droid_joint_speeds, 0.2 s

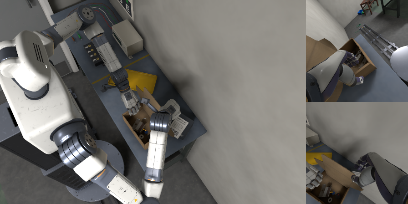R joints 22 50 -24 131 51 -74 44, 465 -170 1133, -3 32 -95, 98 20 4, 24, tips 15 27 124, 21 66 125, 5 66 125, -12 67 122, -27 69 109. L joints 73 30 -122 105 69 -20 -11, 364 17 905, 0 0 -100, 4 100 0, 46, tips 15 -16 124, 21 -77 125, 4 -76 125, -12 -78 122, -28 -79 109. Torso joints 881. Base. Camera 149 -541 2230, 24 36 -90, 85 -53 2

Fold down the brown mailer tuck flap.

[0.03, -0.24, -0.18, -0.01, -0.37, -0.12, 0.32, 0.75, 0.000, 0.000, 0.000, 0.000, 0.000, 0.000, 0.000, 0.000, 0.000, 0.000, 0.000, 0.000, 0.000, 0.000, 0.000, -0.01, -0.01, 0.01, 0.00, -0.02, -0.01, 0.02, 0.52, 0.000, 0.000, 0.000, 0.000, 0.000, 0.000, 0.000, 0.000, 0.000, 0.000, 0.000, 0.000, 0.000, 0.000, 0.000, 0.000, 0.000, 0.000, 0.00]
